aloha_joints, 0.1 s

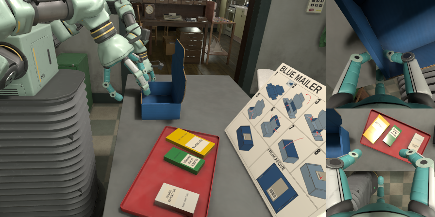R joints 146 60 -122 121 -109 92 -30, 462 -306 1057, 47 0 -88, -44 -87 -23, 95, tips 0 -56 147, 48 27 147, -48 28 147. L joints 121 22 -127 109 -99 67 -28, 503 112 872, 20 0 -98, 5 -100 1, 4, tips 0 13 144, 6 -6 142, -5 -7 142. Torso joints 248. Base. Camera 478 -898 1308, 9 88 -47, 100 -8 4
[2.106, 0.387, -2.225, 1.896, -1.725, 1.168, -0.489, 0.03, 0.000, 0.013, 0.144, 0.006, -0.006, 0.142, -0.005, -0.007, 0.142, 2.552, 1.041, -2.125, 2.120, -1.908, 1.604, -0.531, 0.67, 0.000, -0.056, 0.147, 0.048, 0.027, 0.147, -0.048, 0.028, 0.147, 0.248, 0.000, 0.000, 0.000]

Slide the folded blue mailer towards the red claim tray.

[2.102, 0.384, -2.226, 1.893, -1.726, 1.168, -0.490, 0.04, 0.000, -0.005, 0.133, -0.012, 0.007, 0.128, 0.012, 0.007, 0.128, 2.549, 1.041, -2.126, 2.117, -1.908, 1.603, -0.532, 0.67, 0.000, -0.056, 0.147, 0.048, 0.027, 0.147, -0.048, 0.028, 0.147, 0.248, 0.000, 0.000, 0.000]
